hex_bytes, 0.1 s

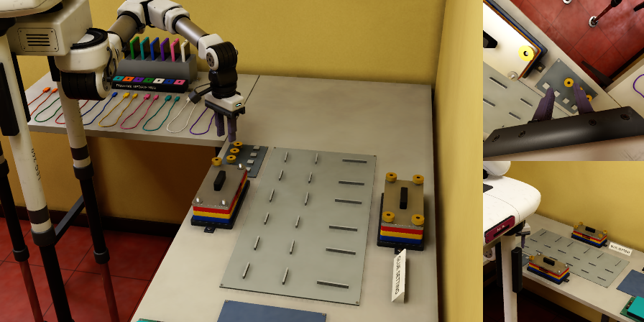R -73 828 1541, 0 100 0, -67 0 74, 36. Base. Camera 929, -2 51 86, 100 4 0

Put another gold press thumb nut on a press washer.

7C581987F8018035BBAC1800800800
